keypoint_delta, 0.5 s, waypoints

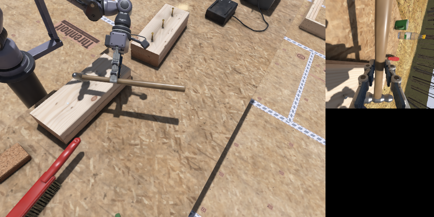R -103 561 461, -9 56 -82, -7 -83 -56, 22. Camera 707, 9 85 53, 99 -11 0

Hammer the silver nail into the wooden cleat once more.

R499483425483545571481594584
